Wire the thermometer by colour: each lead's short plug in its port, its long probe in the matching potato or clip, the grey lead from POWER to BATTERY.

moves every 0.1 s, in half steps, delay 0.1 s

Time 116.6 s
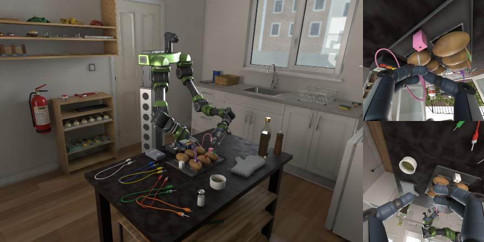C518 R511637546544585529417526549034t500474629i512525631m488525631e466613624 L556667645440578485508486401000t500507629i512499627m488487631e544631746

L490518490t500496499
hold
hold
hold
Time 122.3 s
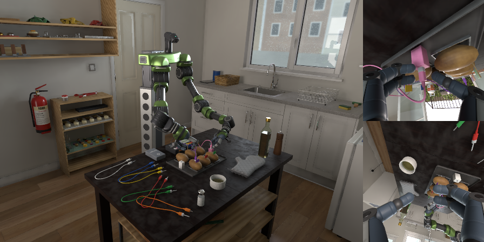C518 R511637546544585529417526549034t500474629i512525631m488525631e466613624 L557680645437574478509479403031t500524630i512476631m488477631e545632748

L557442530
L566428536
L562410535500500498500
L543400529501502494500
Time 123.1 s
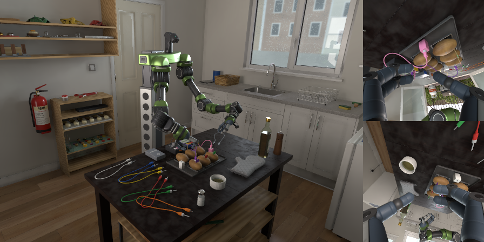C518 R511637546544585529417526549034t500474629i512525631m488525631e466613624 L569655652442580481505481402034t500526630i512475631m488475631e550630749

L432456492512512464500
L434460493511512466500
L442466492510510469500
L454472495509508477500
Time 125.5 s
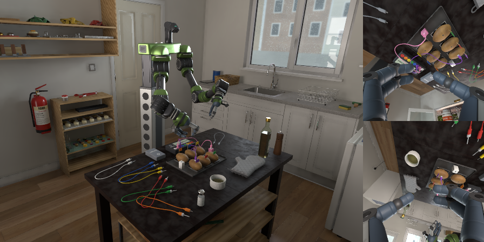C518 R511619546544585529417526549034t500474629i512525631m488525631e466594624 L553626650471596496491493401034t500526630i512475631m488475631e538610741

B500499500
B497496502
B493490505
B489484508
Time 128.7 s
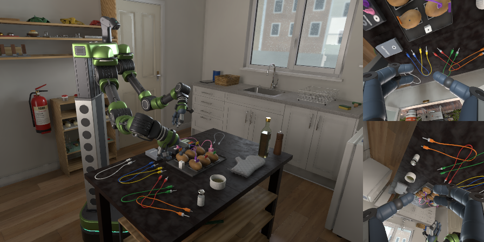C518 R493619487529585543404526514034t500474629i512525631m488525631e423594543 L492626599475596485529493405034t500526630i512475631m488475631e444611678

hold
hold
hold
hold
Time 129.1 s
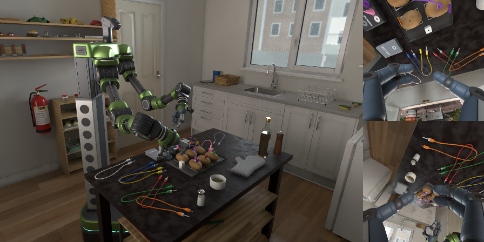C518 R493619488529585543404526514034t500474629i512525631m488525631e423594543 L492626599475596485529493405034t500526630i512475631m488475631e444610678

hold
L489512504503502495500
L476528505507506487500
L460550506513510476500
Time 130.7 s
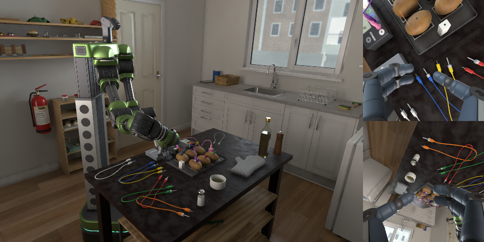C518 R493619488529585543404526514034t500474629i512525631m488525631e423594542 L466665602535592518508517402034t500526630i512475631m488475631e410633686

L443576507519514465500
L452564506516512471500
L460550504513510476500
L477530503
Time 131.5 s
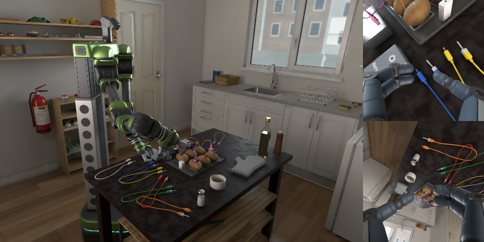C518 R493619488529585543404526514034t500474629i512525631m488525631e423594543 L454682604560576526504530405034t500526630i512475631m488475631e399637690

L498510508t500495500i500504500m500504500
L497524514i500505500m500505500
L496534518t500495500i500505500m500505500
L496538518500498500500t500497500i500505500m500504500
L495538513t500494497i500504498m500504498
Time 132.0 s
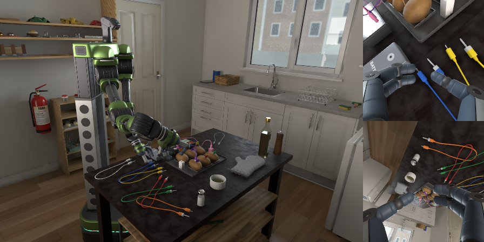C518 R493619488529585543404526514034t500474629i512525631m488525631e423594543 L454686605560576526504530405026t500521630i512479631m488479631e399638691

L496534509t500499500i500502500m500502500
L497528505
L497518504t500497501i500503501m500503501
L498512502t500495500i500504500m500505500
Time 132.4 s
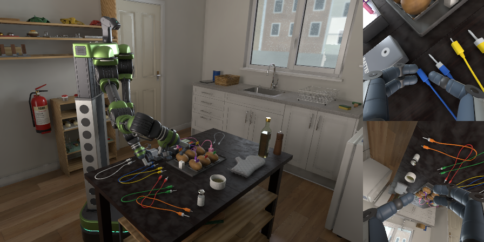C518 R493619488529585543404526514034t500474629i512525631m488525631e423594543 L453693607559576527505530405020t500519629i512482630m488482630e399638693

L500506502t500495500i500505500m500505500
Lt500495500i500505500m500505500
L500502502t500495500i500505500m500505500
Lt500501500i500505500m500500499
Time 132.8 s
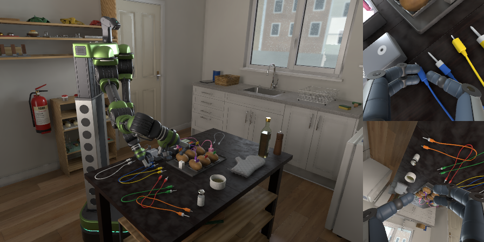C518 R493619488529585543404526514034t500474629i512525631m488525631e423594542 L453694607560576527505530405010t500513629i512486630m488487631e399638692

Lt500502500i500505500m500499500
Li500505500
Li500505500
Lt500496498i500502498m500503498
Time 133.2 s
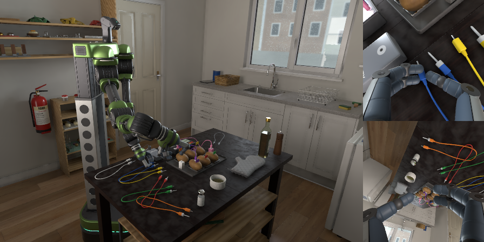C518 R493619488529585543404526514034t500474629i512525631m488525631e423594542 L453694607559576527505530405006t500513629i512492631m488487630e399638692

Lt500488492i500507494m500510495
Lt500481486i500512491m500516491
Lt500484488m500516491
Lt500489493i500507496
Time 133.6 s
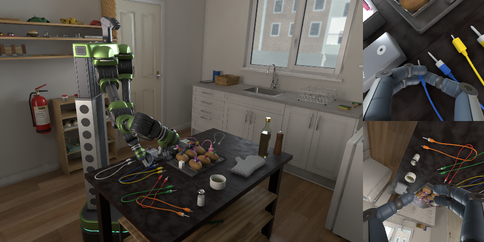C518 R493619488529585543404526514034t500474629i512525631m488525631e423594542 L453694607559576527505530405000t500507625i512499626m488487630e399638692

Lt500493497i500503500m500514494
Lt500496499i500500501m500511495
hold
Lt500493496i500502498m500513493
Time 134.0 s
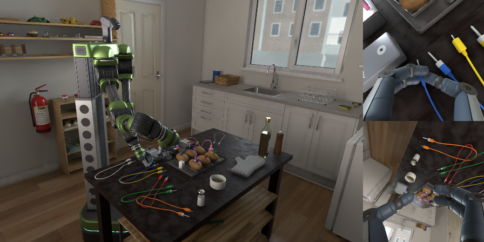C518 R493619488529585543404526514034t500474629i512525631m488525631e423594542 L453694607559576527505530405000t500507626i512500627m488487630e399638692

R495496503 Lt500490493i500505496m500515491
R491490502496502499500 Lt500488492i500507496m500517490
R485482505493502496500 L500500502500500498500t500486490i500508495m500519488
R476472505487504495500 Lt500486490i500508495
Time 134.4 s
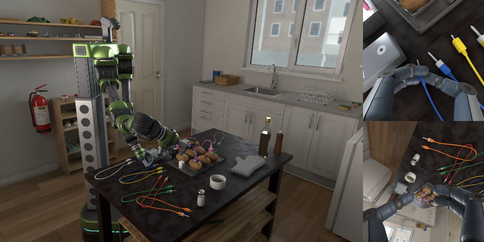C518 R493618488529585543404526514034t500474629i512525631m488525631e423595543 L453694607559576527505530405000t500507626i512501626m488487630e399638692

R466460505483506494500 Lm500520487
R452446504475508493500 L498500502500500500500t500485490i500508495m500521487
R440432504469510490500
R432424504466510489500
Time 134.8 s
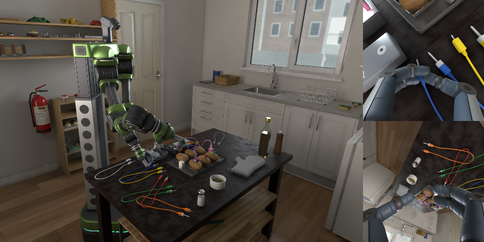C518 R488613488534588533406531514034t500474629i512525631m488525631e419601545 L453694607560575527505530405000t500506626i512502626m488487630e399638692

R427420505464510488500
R427420505462510488500 Lm500522486
R425420505462512488500
R425420505462512488500
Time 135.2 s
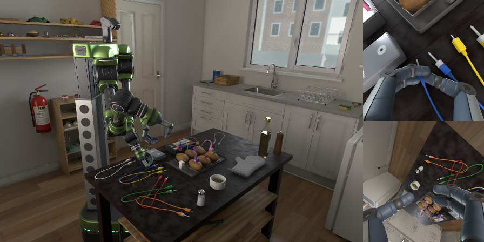C518 R476599487542590510409540512034t500474629i512525631m488525631e413609548 L453694607560575527505530405000t500506626i512502626m488487630e399638692

R425418505464512488500 L499496504
R427420505464510488500 L499482504
R428420503464510488500 L500464502498498498500t500486491
R430420504464512488500 L500444500496496497500t500489494i500505497m500520488
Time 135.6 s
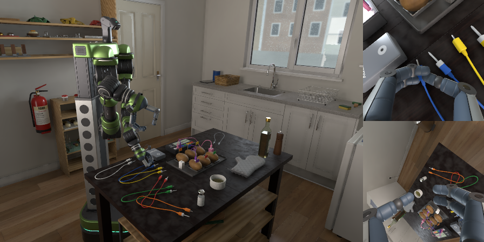C518 R463585487548587486413549508034t500474629i512525631m488525631e406613549 L453694607560575527505531405000t500506626i512502626m488487631e399638692

R434426505466512489500 L498426498496494497500t500492497i500503499m500517490
R443438507471508490500 L497402493496492499500t500496499i500500499m500514491
R456454505477506493500 L497382487495490503500i500500499
R475472503 L495370476493490507500
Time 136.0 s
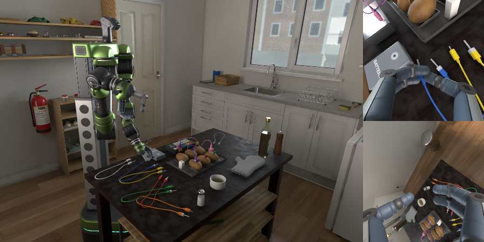C518 R452572487552578465418556503034t500474629i512525631m488525631e400614549 L453682606560575528508529405000t500507628i512501627m488488631e399638692

R489488502 L494368468491492512500
L494368460490494516500
L492370458492496521500
L493368456491500525500
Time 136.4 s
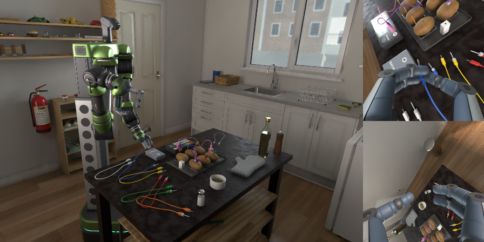C518 R449569487553575460418558501034t500474629i512525631m488525631e398614548 L452659601553580526511524404000t500507628i512500627m488488631e401634684

L492368458490502529500
L492366462489504532500
L492366468489506534500
L495364476488510536500
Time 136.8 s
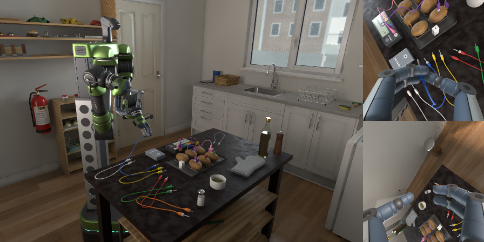C518 R449569487553575460418558501034t500474629i512525631m488525631e398614548 L451637593539589521507520402000t500507628i512500627m488488631e407625671

L497362483486512538500
L498362491484514540500
L499362496482514539500t500494497i500503498m500515489
L498362500480516537500t500491496i500504497m500517488
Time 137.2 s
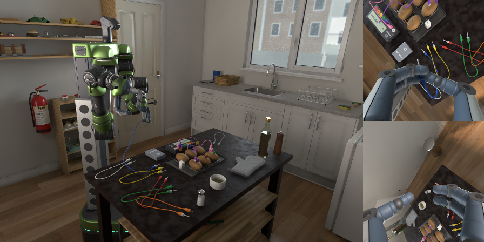C518 R449569487553575460418558501034t500474629i512525631m488525631e398614548 L450613589519597511497512401000t500507628i512500627m488488631e416613662

L500360500477518534500t500489494i500506496m500519486
L500362500475520532500t500487492i500507495m500520485
L498362500473522531500t500486490i500509493m500522483
L495364503475524530500t500485489
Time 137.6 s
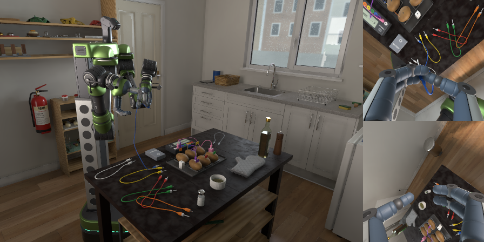C518 R449569487553575460418558501034t500474629i512525631m488525631e398614548 L450589588499600497485497401000t500507628i512501627m488488631e427600657

L491366504476528528500t500486491i500508494
L481372504479532524500t500486491
L464388505481536523500t500487492
L444416503487538522500t500485491i500508494m500523482
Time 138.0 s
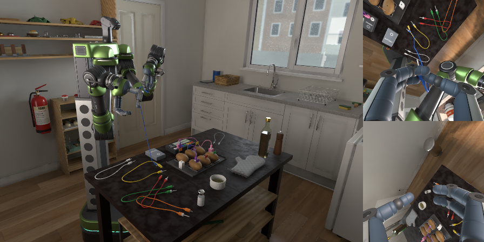C518 R449569487553575460418558501034t500474629i512525631m488525631e398614548 L448566587481597484471479406000t500507627i512502627m488488631e437586655

L430454502491540523500t500487492i500506495m500522483
L424506503499538522500t500491496i500504497m500519486
L433554507503534523500t500495499i500501499m500517488
L460596514508522520500t500497500i500499500m500515489
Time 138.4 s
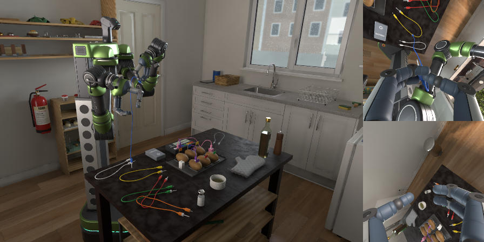C518 R449569487553575460418558501034t500474629i512525631m488525631e398614548 L438556587465592485454469417000t500507628i512502627m488488631e438580653

L491616525509512516500i500500499
L517626534510500512500
L532624541508492510500
L543620548507486506500
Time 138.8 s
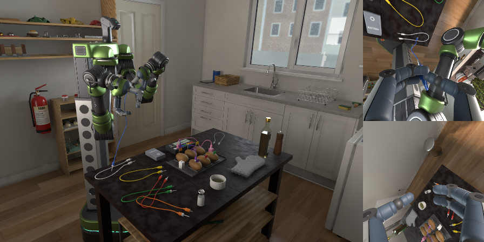C518 R449569487553575460418558501034t500474629i512525631m488525631e398614548 L434574590454589493450468420000t500508629i512501628m488488631e436594658

L550612553505482503500
L559604561504480503500
L565596569504480503500
L572588574504478503500
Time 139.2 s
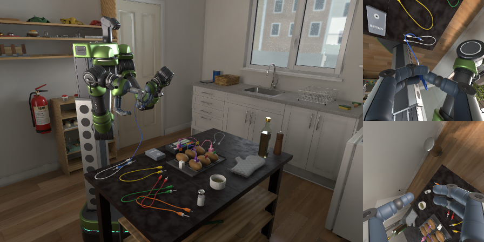C518 R449569487553575460418558501034t500474629i512525631m488525631e398614548 L442595599452587492459469414000t500508629i512501628m488488631e436609670

L576580579504476503500
L579574582505476503500
L581570582505476505500
L583568584505474505500
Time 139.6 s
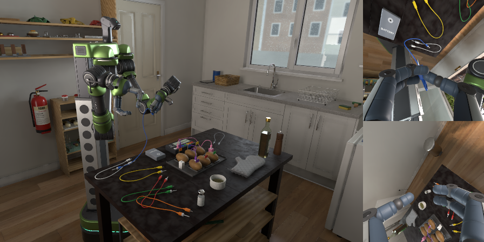C518 R449569487553575460418558501034t500474629i512525631m488525631e398614548 L456610612451586487472470409000t500508629i512501628m488488631e438619683

L583568584505474505500
L582566586505472505500
L584564587505472505500
L584564587505470505500
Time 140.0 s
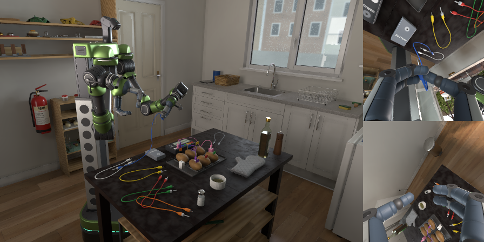C518 R449569487553575460418558501034t500474629i512525631m488525631e398614548 L471622627451585481488472405000t500508629i512501628m488488631e439625695

L583566584505470505500
L581568584505470505500
L581572584505470507500t500495498i500502498m500516488
L579574584505470507500
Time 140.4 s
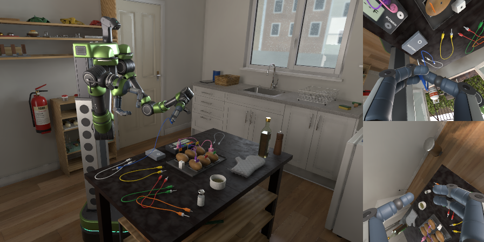C518 R449569487553575460418558501034t500474629i512525631m488525631e398614548 L485634641451584475507475403000t500508629i512501628m488488631e440628705

L576580579505470507500
L569588573504470509500t500493497i500503497m500517487
L558600563506472509500t500491495i500505496m500519485
L543614548506476511500t500489494i500507495m500520484
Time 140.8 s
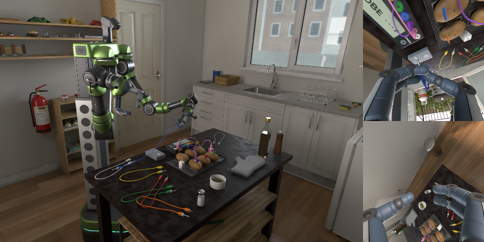C518 R449569487553575460418558501034t500474629i512525631m488525631e398614548 L501650656452581467528479406000t500508629i512501628m488488631e442629715

L526618532505482513500t500487492i500508494m500521482
L513610517506486511500t500485491i500509493m500523481
L504586509504490509500
L499550504t500485491i500509493m500524480
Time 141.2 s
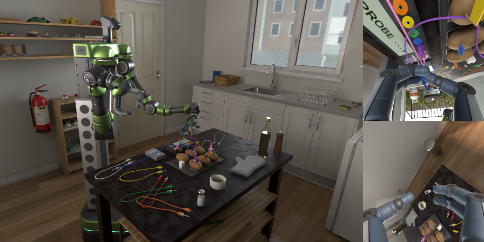C518 R449569487553575460418558501034t500474629i512525631m488525631e398614548 L505668661449578464539484409000t500507628i512502627m488488631e442629717

L498520502502498500500
Lt500489494i500506495m500522482
Lt500492497i500503497m500520485
L498498502t500496500i500501499m500517487
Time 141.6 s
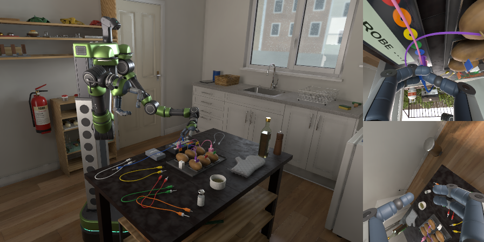C518 R449569487553575460418558501034t500474629i512525631m488525631e398614548 L505674662449578464541486410000t500507628i512503627m488488631e443629717

L498500502i500500499m500516488
L499508504
L501516504
L503520505
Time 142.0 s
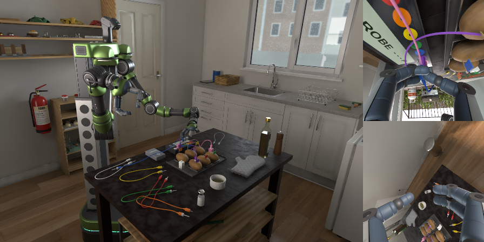C518 R449569487553575460418558501034t500474629i512525631m488525631e398614548 L505675662449578465541486410000t500507629i512501628m488488631e442629717

L503518505
Lt500491494m500512495
L500504502
hold
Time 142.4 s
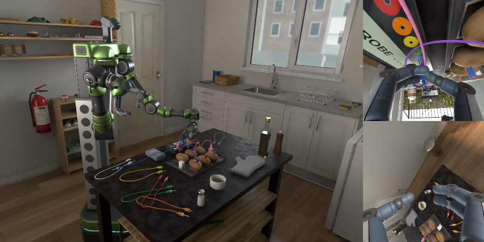C518 R449569487553575460418558501034t500474629i512525631m488525631e398614548 L506678662449578465541486410000t500507629i512501628m488488632e443628717

hold
hold
L495500495491500504500
L492502488484500507500
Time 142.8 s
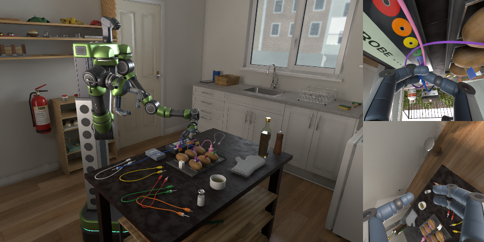C518 R449569487553575460418558501034t500474629i512525631m488525631e398614548 L506678662449578464541486410000t500507628i512501628m488487632e443628717

L490504488484500507500
L489504492
L490506498
L490506500
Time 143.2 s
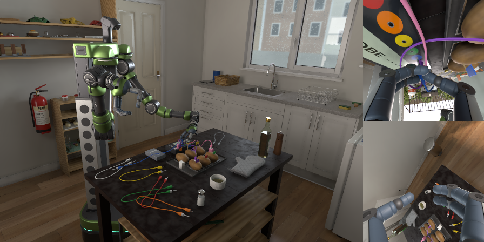C518 R449569487553575460418558501034t500474629i512525631m488525631e398614548 L505679660446573459541480411000t500507628i512501628m488487632e444628717

L492504500
L494504499
L500504502
L503506507
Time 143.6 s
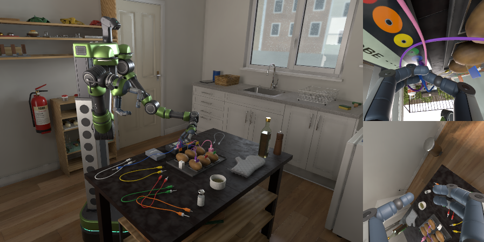C518 R449569487553575460418558501034t500474629i512525631m488525631e398614548 L504680659446573459542480411000t500507628i512501628m488487632e443628717

L506506511
L507508516t500491494i500503498m500513493
L505508513t500489492i500504497m500514492
Lt500487490i500506496m500516491
